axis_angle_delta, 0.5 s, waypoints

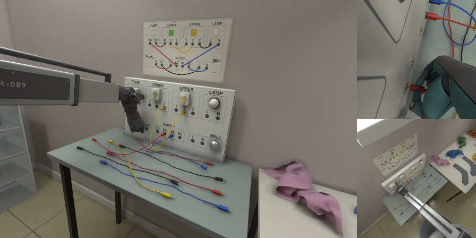R 722 319 849, 29 65 -70, 14 -76 -64, 0, tips 14 37 104, 19 57 103, 7 33 71, -8 29 64, -18 31 57. Base. Camera 239 -446 1191, 70 65 -29, 70 -71 8

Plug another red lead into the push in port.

position: -0.8 -0.1 -0.5; rotation: -0.36 -0.28 0.89 0.4; gripper: 0.2; thumb: 0.4 -0.5 0.0; index: -0.1 0.6 0.2; middle: 0.0 0.2 1.4; ring: -0.1 0.1 1.1; little: 0.0 0.1 0.9
base: 0.0 0.0 0.0
